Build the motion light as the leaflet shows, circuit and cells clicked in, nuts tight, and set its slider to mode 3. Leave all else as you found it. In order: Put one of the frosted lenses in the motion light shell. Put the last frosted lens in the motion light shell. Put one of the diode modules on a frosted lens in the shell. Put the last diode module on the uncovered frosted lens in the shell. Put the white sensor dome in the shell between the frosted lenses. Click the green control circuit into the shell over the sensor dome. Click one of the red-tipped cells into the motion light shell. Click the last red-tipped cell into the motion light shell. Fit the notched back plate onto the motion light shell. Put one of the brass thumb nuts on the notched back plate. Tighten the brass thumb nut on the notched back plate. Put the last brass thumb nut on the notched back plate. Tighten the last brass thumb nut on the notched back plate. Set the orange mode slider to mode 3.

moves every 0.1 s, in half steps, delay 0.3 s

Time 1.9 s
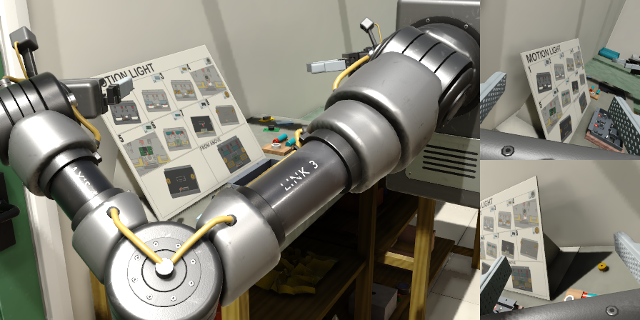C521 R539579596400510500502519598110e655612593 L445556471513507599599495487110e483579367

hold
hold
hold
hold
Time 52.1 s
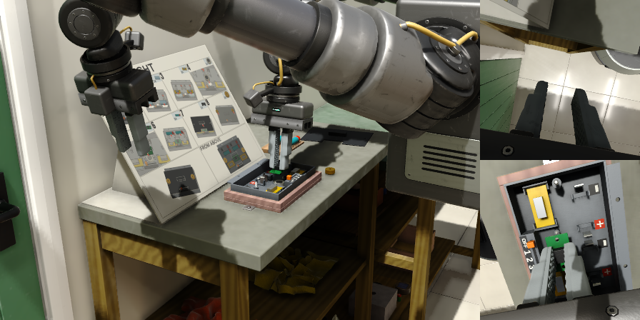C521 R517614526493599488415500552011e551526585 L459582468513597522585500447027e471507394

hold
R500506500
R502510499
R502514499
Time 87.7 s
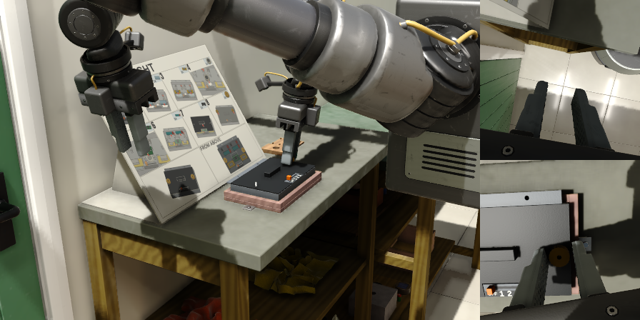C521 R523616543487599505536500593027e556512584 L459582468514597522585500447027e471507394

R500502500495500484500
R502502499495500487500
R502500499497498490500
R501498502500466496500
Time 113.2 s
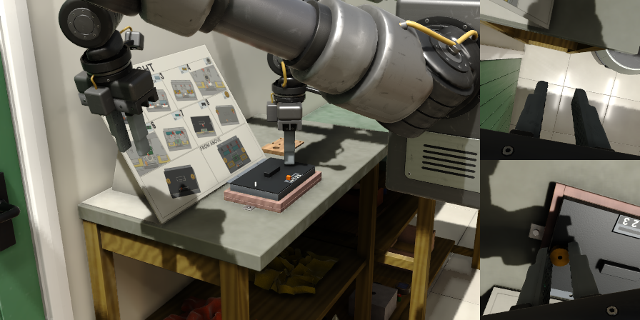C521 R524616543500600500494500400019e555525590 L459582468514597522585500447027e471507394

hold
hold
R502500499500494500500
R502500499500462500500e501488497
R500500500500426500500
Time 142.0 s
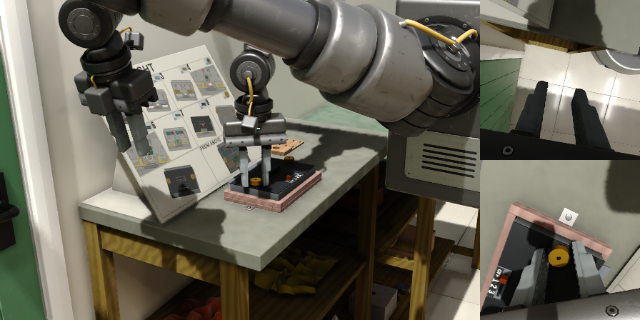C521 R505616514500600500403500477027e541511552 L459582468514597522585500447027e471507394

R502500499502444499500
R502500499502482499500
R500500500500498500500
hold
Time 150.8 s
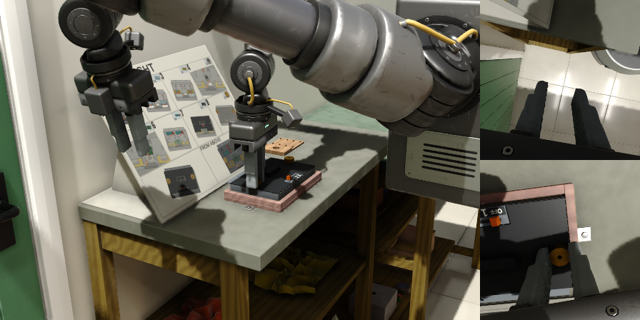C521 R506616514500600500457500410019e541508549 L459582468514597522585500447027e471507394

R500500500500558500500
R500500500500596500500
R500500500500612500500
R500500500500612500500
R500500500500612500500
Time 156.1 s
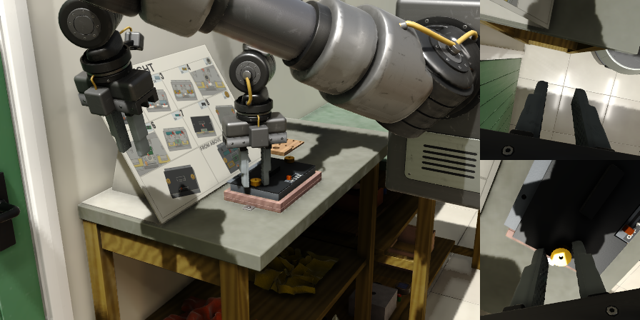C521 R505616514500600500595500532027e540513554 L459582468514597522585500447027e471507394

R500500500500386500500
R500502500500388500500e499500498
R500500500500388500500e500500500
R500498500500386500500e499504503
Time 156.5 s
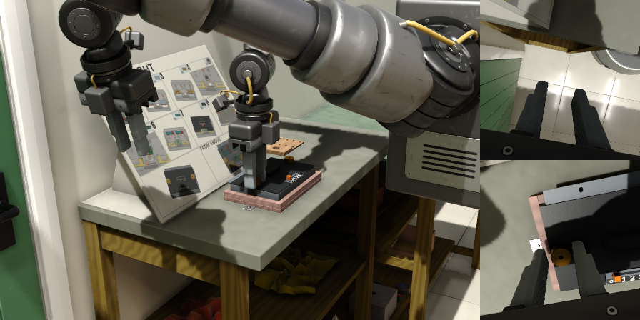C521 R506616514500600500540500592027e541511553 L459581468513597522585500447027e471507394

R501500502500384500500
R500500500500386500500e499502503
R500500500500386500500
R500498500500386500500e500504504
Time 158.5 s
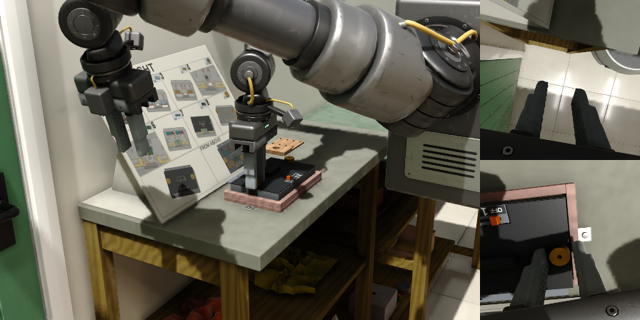C521 R506616514500600500458500409024e541508550 L459582468514597522585500447027e471507394

R500500500500558500500
R500500500500596500492
R500500500500612500500
R500500500500614500500
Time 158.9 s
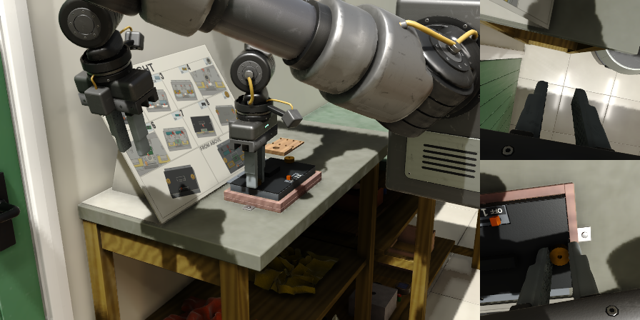C521 R506616514500600500457500410019e541508550 L459582468514597522585500447027e471507394

R500500500500614500500
R500500500500614500500
R500500500500614500500
R500500500500614500500
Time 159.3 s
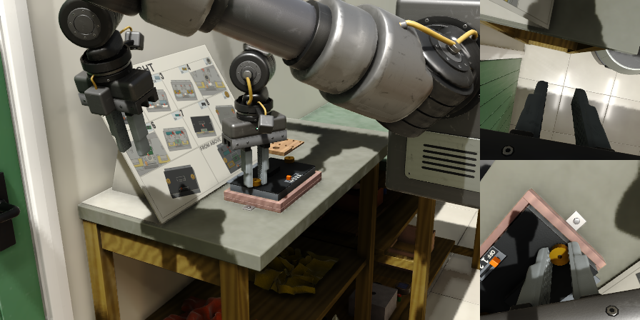C521 R506616514500600500406500466019e540514554 L459582468514597522585500447027e471507394

R500500500500614500500
R500500500500614500500e497520511
R498500501501614502500
R498500501501614502500
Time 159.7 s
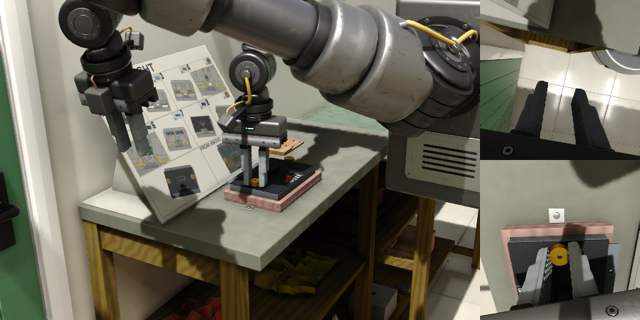C521 R506616514500600500411500545019e539519558 L459582468513597522585500447027e471507394

R498500501501614502500e499512505
R498500501501614502500e501500502
R498500501501614502500
R498500501501614502500e500500500
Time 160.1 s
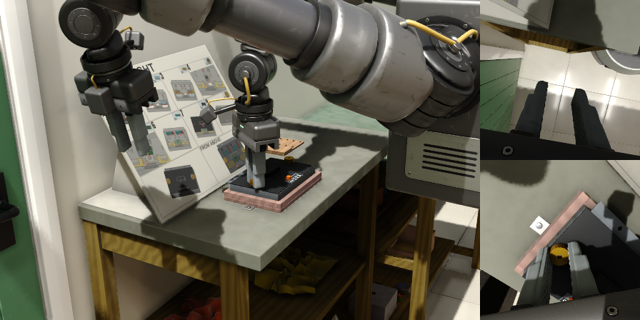C521 R506616514500600500462500593019e539524560 L459582468513597522585500447027e471507394

R499500503501614502500e501492497
R499500503501614502500e501486495
R499498503501614502500
R499498503501614502500e501496497
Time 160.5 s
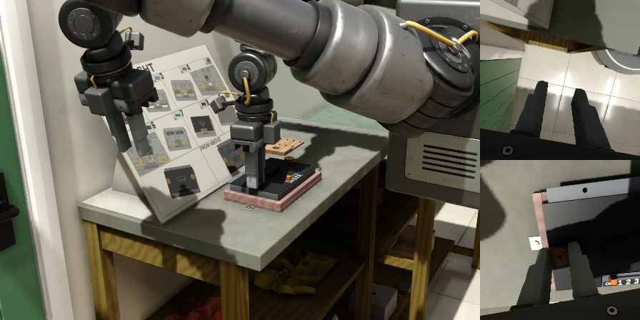C521 R506616513500600500552500586019e539525560 L459581468514597522585500447027e471507394

R499500503500616500500
R498500501500614500500e501494497
R498498501500614500500e500494496
R498498501500606500500
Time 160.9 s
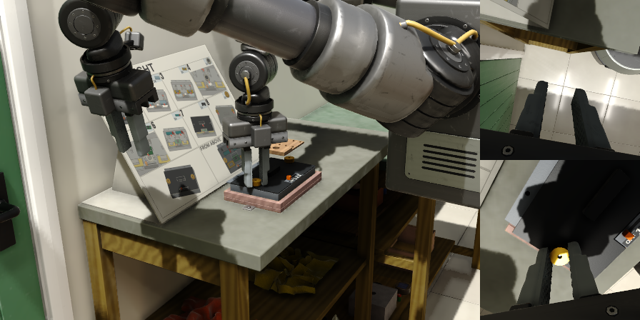C521 R506616514500600500595500531019e539525560 L459582468514597522585500447027e471507394

R499500503500590500500e501494497
R501500502500572500500
R501498502500556500500
R500498500500540500500
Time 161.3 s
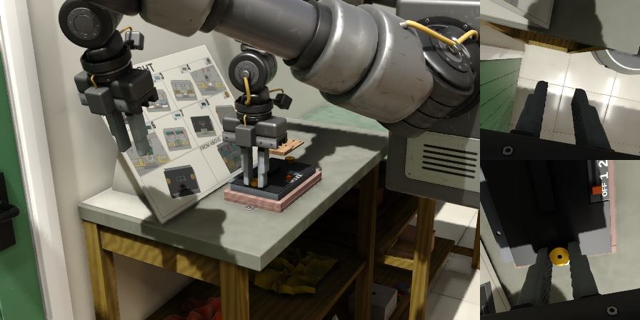C521 R506616514500600500583500444019e539525560 L459582468513597522585500447027e471507394

R500498500500522500500
hold
hold
hold
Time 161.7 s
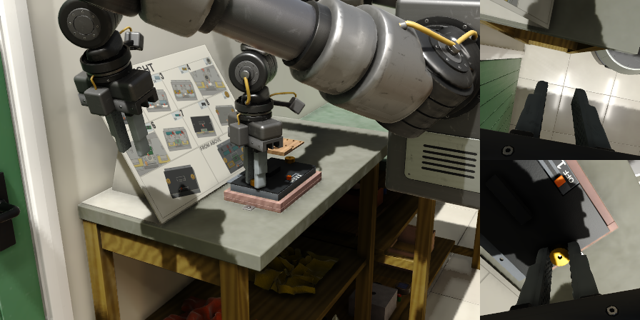C521 R506616514500600500554500416019e539525561 L459582468514597522585500447027e471507394

hold
R500498500500502500510
R500498500500502500509
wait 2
R501494502
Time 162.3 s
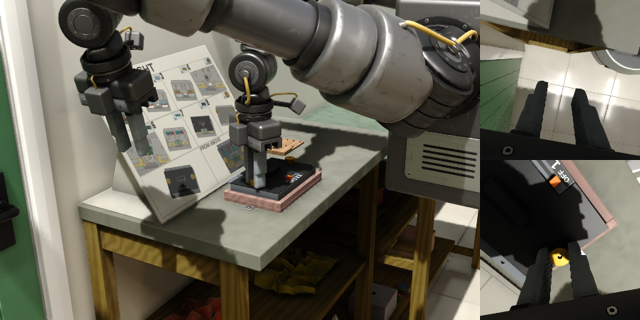C521 R506616514500600500552500414019e539525561 L459582468514597522585500447027e471507394

R501474502
R503460501502494499494e509458492
R509462504504480495500e512440481
R516474507507464491500e508450474
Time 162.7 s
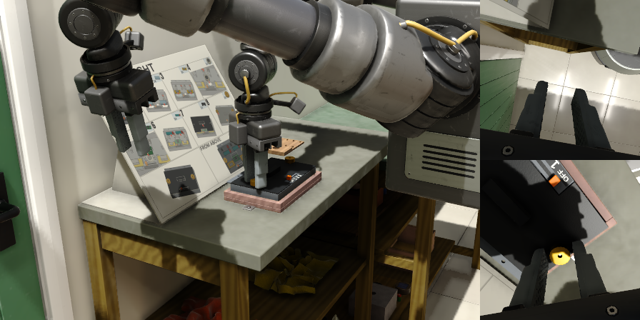C521 R506615514500600500551500414028e539525561 L459582468514597522585500447027e471507394

R514488508510448489500e503464466
R510496508512440488500
R508500509514436489500
R508500509515434491500
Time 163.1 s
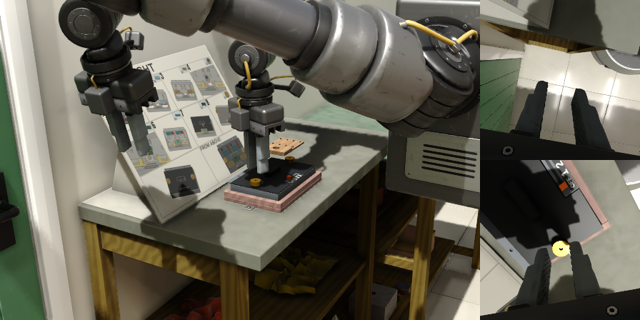C521 R507608515503600503562500422022e541515558 L459581468513597522585500447027e471507394

R511500510516434492500
R511502510517434494500
R509502511517434497500
R507502512518434499500e500490477
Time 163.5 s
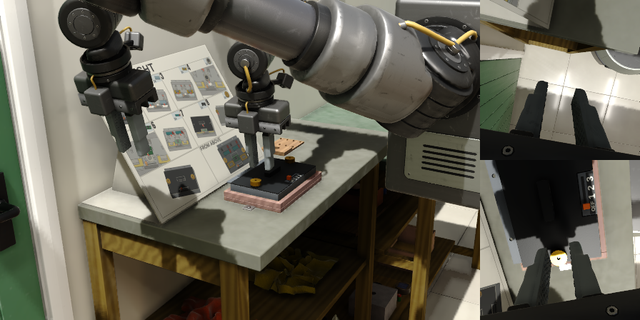C521 R509608516506599515590500457022e540511548 L459582468514597522585500447027e471507394

R507502512517434501500e499498487
R508502509518434503500e498504497
R505502509517434506500e500500500
R504500507516434507500
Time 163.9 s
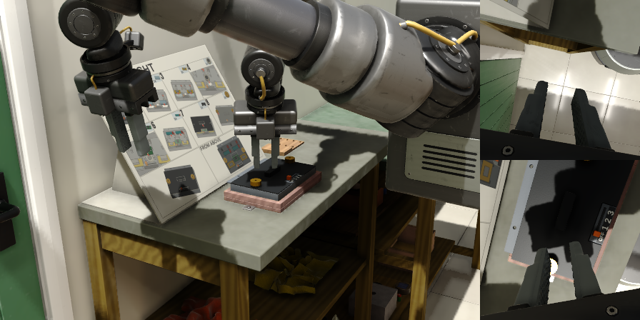C521 R511608519499596528600500504022e540507541 L459582468514597522585500447027e471507394

R503500505515434510500
R505500504513434511500
R504500502513434513500
R504502502511434514500
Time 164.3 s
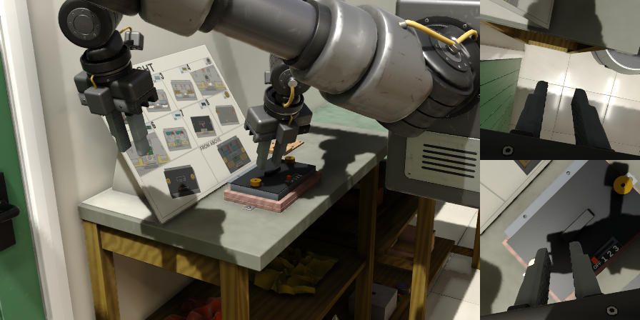C521 R512609520480592535587500550022e540507541 L459582468514597522585500447027e471507394

R504502502509436515500
R504500500507436515500
R505500497505434516500
R506500499503436517500
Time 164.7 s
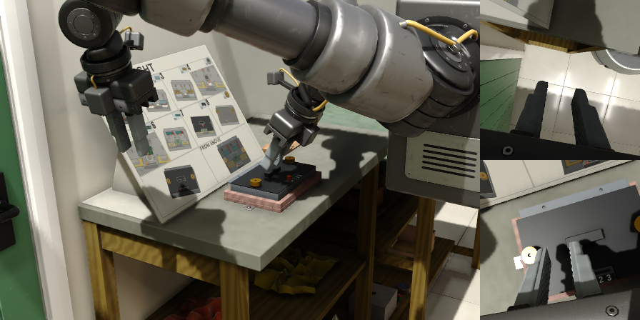C521 R513609521456585528553500585022e541505542 L459582468514597522585500447027e471507394

R508502498500438516500e522552629
R509502495498440515500
R509500495498444515500
R510500497497446514500
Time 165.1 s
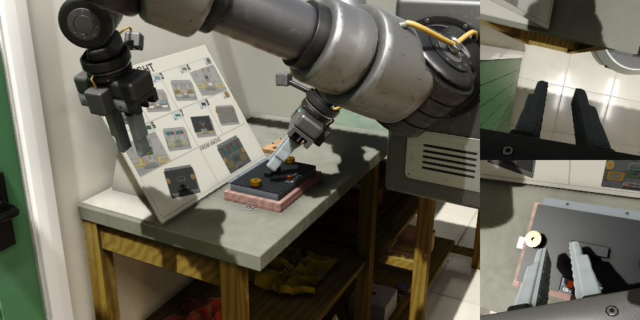C521 R514609520438579506509500600022e543509556 L459582468514597522585500447027e471507394

R510500497494446513500
R511500496492446514500
R511498496492444514500
R512498493489442513500e606584564
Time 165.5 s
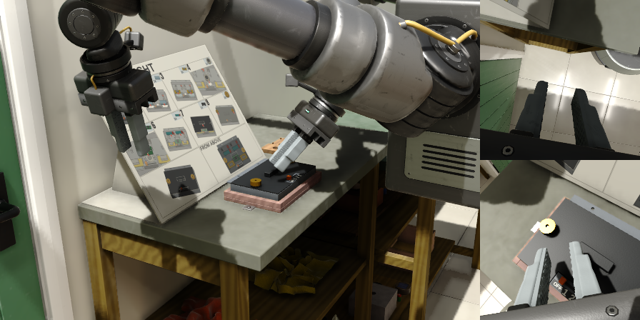C521 R516610519434572478469500595022e555531591 L459582468514597522585500447027e471507394

R511496491487442513500
R509496492487448510500
R509500495491460508500
R508510498493476504500
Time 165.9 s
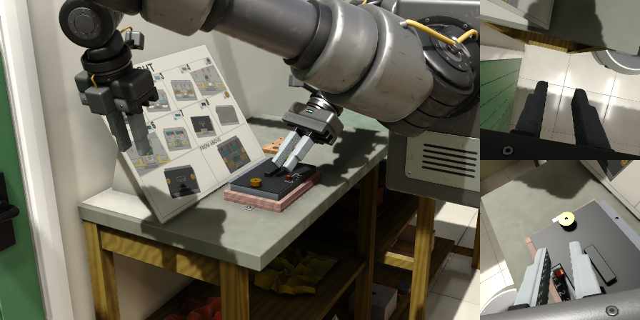C521 R518610519442564450435499576022e579555612 L460581468513597522585500447027e471507394

R507520500
R505524501
R501522502
R500514500
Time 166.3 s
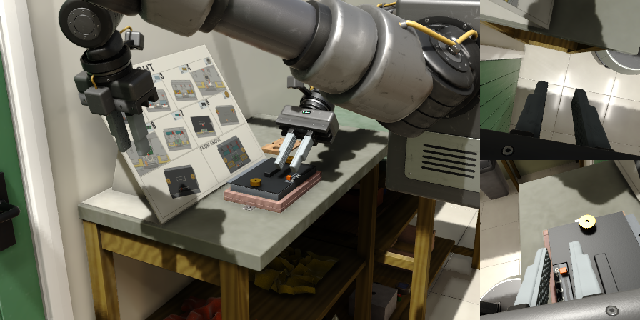C521 R520610518455558431416500554022e587561616 L459582468514597522585500447027e471507394

hold
hold
R500500500502500499478
hold
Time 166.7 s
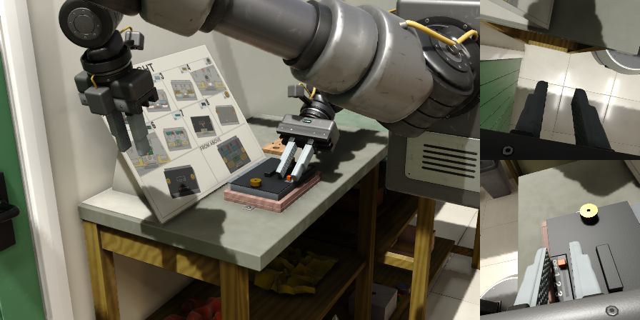C521 R520614518456557431416500554022e588565616 L459582468513597522585500447027e471507394

hold
hold
hold
R503500505
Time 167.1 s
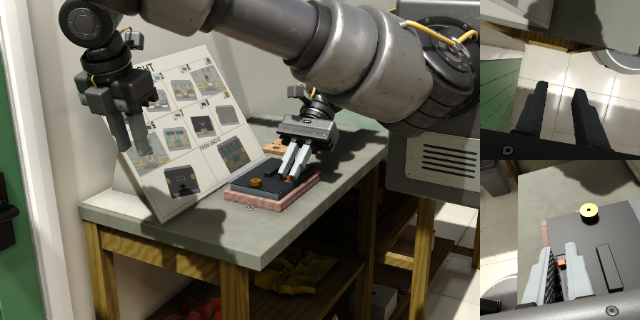C521 R520615518456558431416500554007e588564615 L459582468514597522585500447027e471507394

R507500512
R510500517
R512500521
R512500521
R511500519
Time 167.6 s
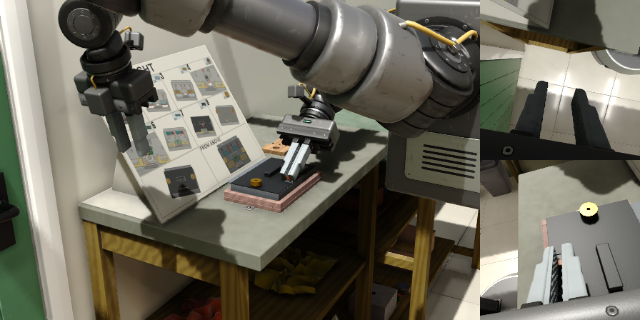C521 R521615518457558431415500553006e589564616 L459582468514597522585500447027e471507394

R510500517
R509500515
R508500514
hold
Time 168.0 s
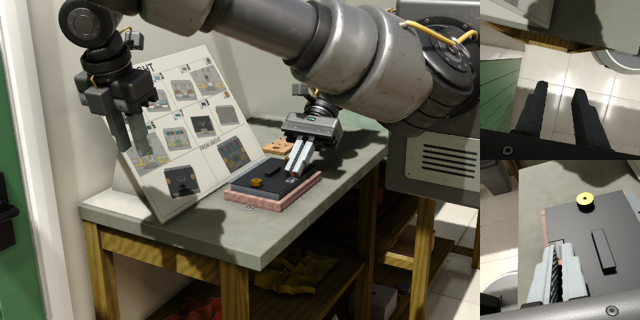C521 R523615522457558431415500553006e593564618 L459582468514597522585500447027e471507394

hold
hold
R501500502500500500500
hold
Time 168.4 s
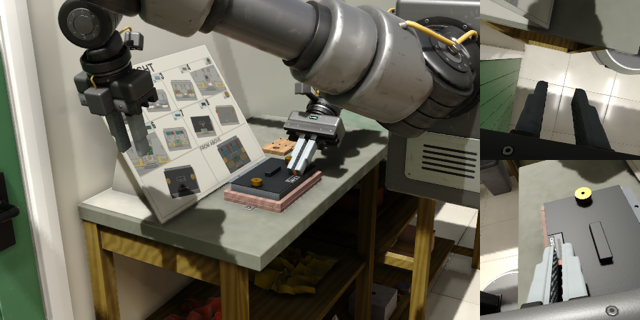C521 R524615524456558431415500553006e596563619 L459582468514597522585500447027e471507394

hold
hold
hold
R501500502500500500528
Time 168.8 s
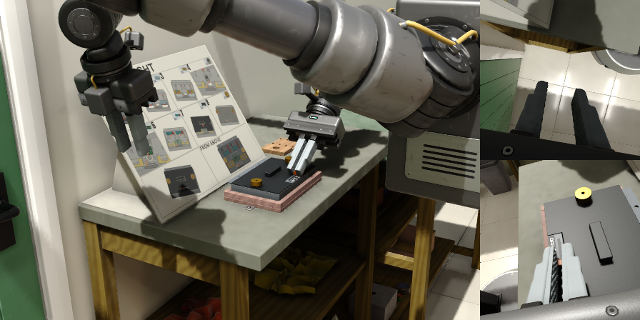C521 R524615524457558431415500553006e595563619 L459582468514597522585500447027e471507394

hold
hold
hold
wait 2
R501488502
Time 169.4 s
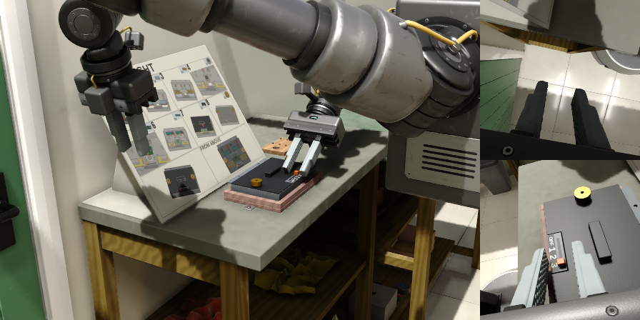C521 R525615524457558431415500553033e596563619 L459582468514597522585500447027e471507394

R503468505498502501500
R510446513500502500536
R525434527500500500500
R535430539
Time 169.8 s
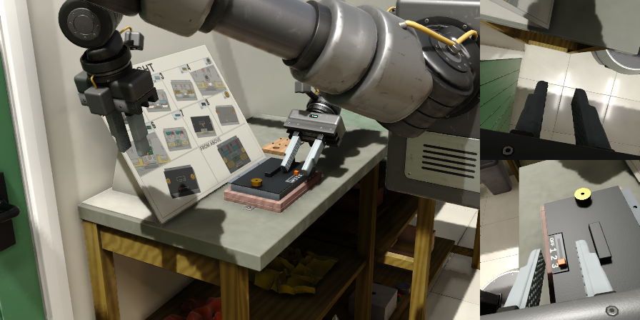C521 R525613525456558431415500553034e596563619 L459582468514597522585500447027e471507394

R538438545
R533450539
R524466528
R513480518
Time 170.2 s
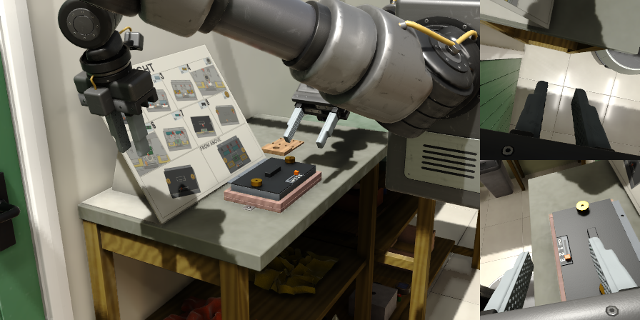C521 R529601530456558431416500554060e603554622 L459582468514597522585500447027e471507394

hold
hold
hold
hold
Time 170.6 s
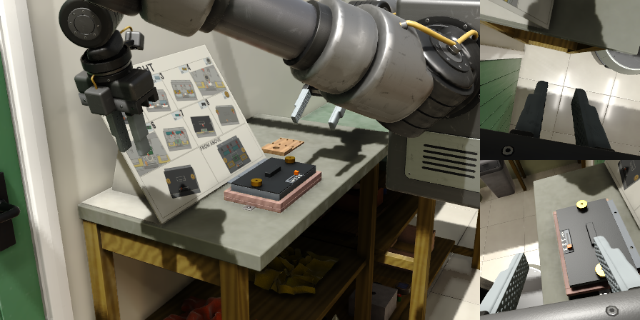C521 R534593536456557431416500554070e613548624 L459582468514597522585500447027e471507394

hold
hold
hold
hold
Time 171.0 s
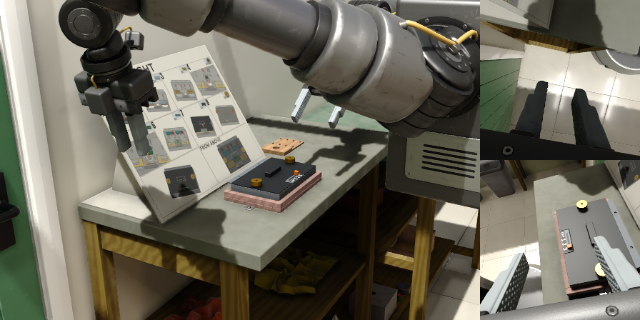C521 R534593536456557431416500554070e613548624 L459582468514597522585500447027e471507394

hold
hold
hold
hold
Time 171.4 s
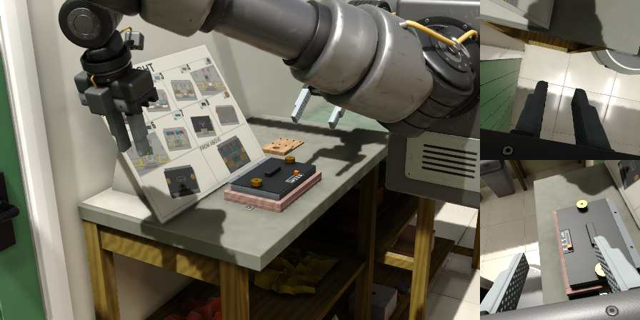C521 R534593536456557431416500554070e613548624 L459582468514597522585500447027e471507394

done
